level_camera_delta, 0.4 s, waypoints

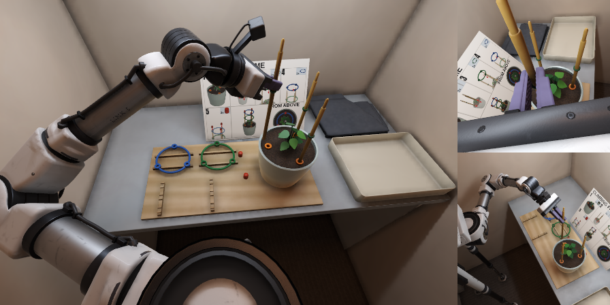R 103 276 422, 77 49 41, 47 0 -88, 8. Camera 1465, 0 78 62, 100 0 0

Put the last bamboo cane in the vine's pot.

R514511507500500500492
